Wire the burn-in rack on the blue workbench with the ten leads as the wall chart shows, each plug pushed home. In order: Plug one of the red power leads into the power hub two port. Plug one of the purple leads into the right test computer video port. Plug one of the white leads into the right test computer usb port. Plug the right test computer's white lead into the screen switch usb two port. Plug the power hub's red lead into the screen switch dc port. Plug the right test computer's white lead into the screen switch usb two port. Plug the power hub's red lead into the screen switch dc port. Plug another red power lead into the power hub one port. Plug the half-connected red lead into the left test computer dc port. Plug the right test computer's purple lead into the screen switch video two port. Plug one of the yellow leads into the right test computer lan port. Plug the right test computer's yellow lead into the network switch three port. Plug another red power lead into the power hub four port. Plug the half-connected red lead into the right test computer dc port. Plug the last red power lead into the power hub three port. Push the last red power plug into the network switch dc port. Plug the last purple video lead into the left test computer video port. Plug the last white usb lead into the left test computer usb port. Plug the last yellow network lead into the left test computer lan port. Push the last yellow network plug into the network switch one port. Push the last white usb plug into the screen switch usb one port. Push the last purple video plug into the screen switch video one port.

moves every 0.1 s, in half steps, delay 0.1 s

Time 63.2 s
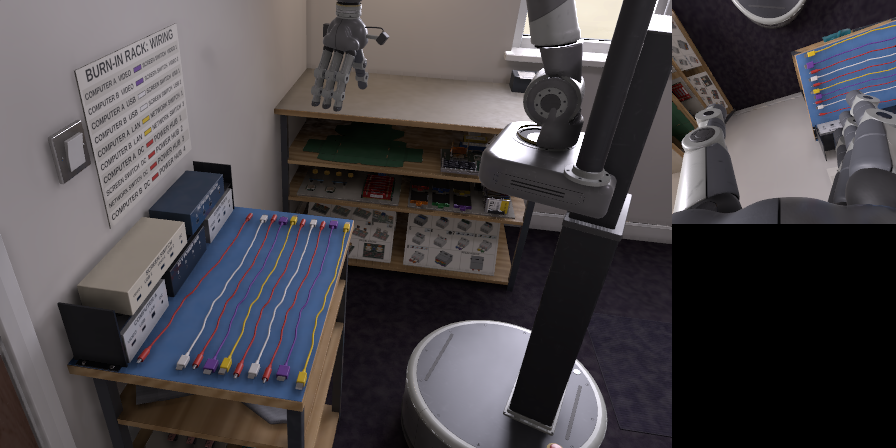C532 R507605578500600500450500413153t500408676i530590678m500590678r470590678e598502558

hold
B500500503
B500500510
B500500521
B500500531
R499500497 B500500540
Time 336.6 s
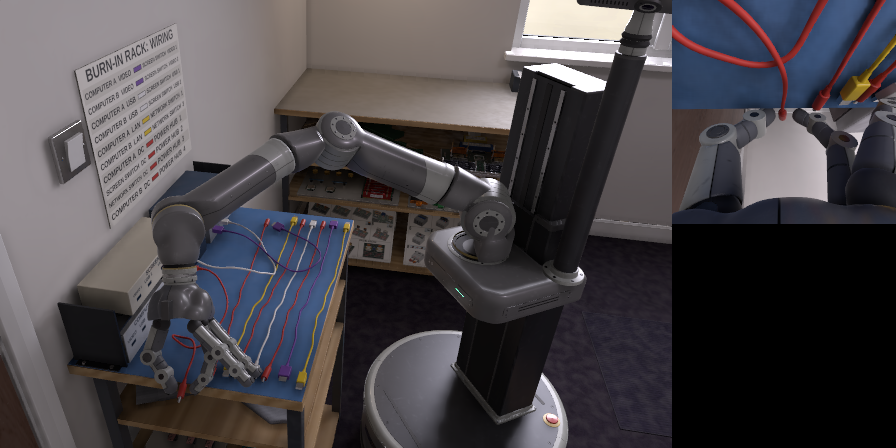C532 R438687414506585448599488493023t500476676i530622659m500522679r470625657e501615521

Ri500502498
Rt500505500i500502498m500494499
Rt500505500m500494500
Rt500505500m500494500
Rt500505500m500495500
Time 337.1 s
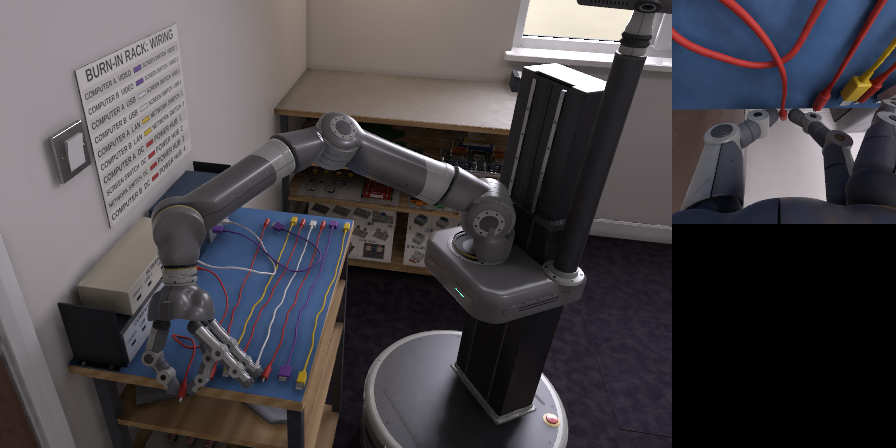C532 R438687414506585448599488492010t500482676i530625657m500514679r470625657e501615521

Rt500509496i500499501m500485493r500498502
Rt500523488i500496504m500466479r500494505
Rt500534480i500492507m500451464r500493506
Rt500535479i500489509m500450463r500492506
Rm500449462r500492506
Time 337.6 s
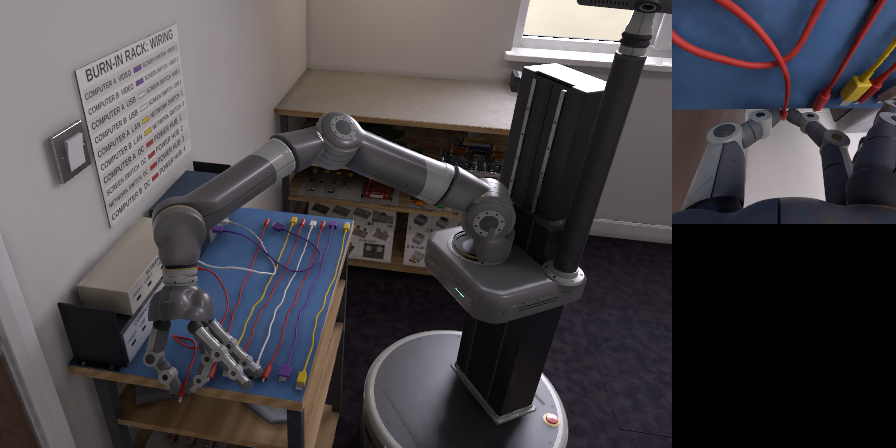C532 R438687414506585448599488492004t500485675i530624658m500512678r470619662e501615521

Ri500488509r500492506
Ri500488509r500492505
Ri500488509r500492505
Rr500492505
Ri500505496r500512491
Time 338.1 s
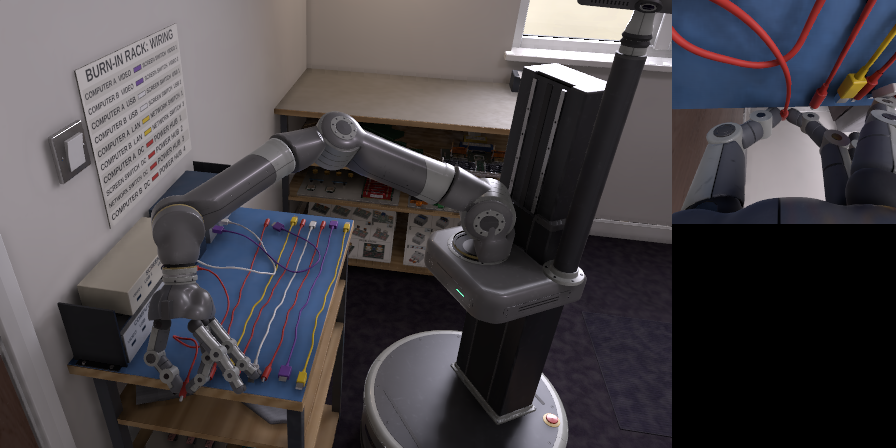C532 R438686414507585448599487492004t500485675i530618663m500512678r470607670e501615520

Ri500509492r500520485
Ri500511490r500519485
Ri500506494
Ri500499501
Ri500491508
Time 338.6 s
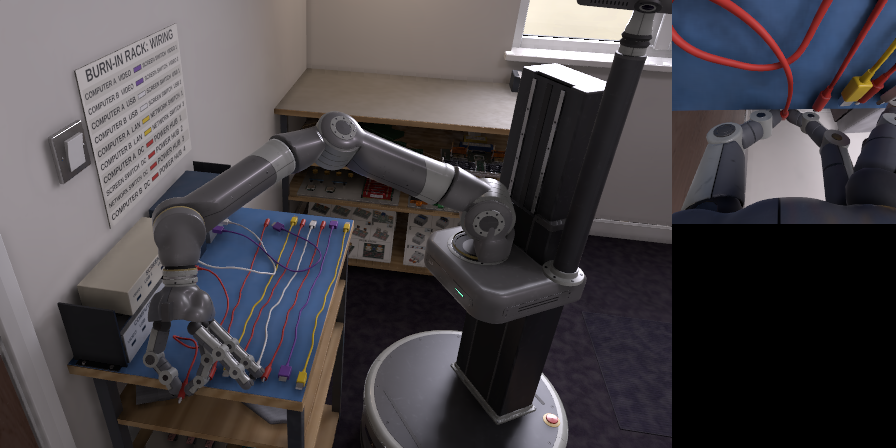C532 R438687414505585448599489492004t500485675i530628653m500512678r470625656e502615521

Ri500492507
hold
Ri500493507
hold
hold
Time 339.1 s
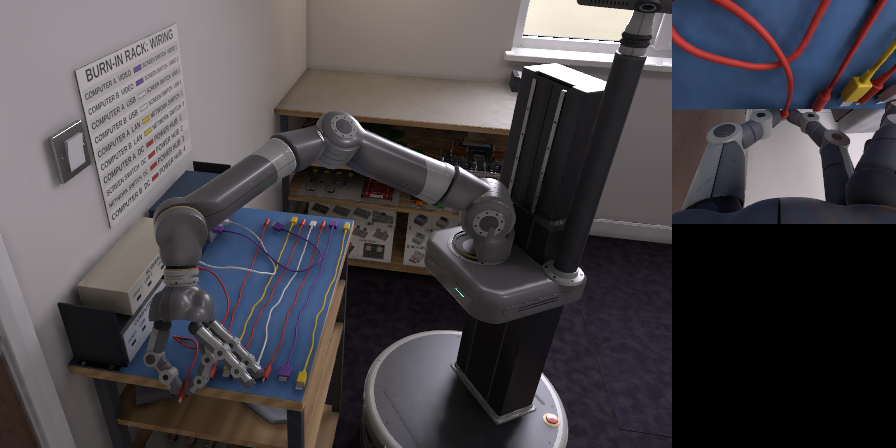C532 R438687414505585448599489492004t500485675i530626656m500512678r470626655e502615521

R497480501501500504500
R499452504503500505500i500493507
R501426509504502508500i500492506
R503414518503508505500
R504418546501526503500
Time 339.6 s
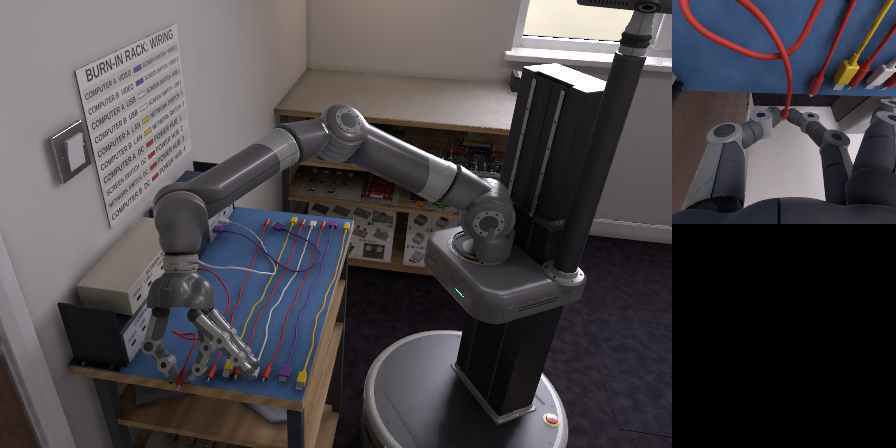C532 R438675415502586449599492490004t500485675i530616665m500512678r470626655e506606522

R505432573497544501500
R508444589493554502500e574418581
R509454594493560502500e588418571
R511464594494560500500e597418549
R509468594494558500500
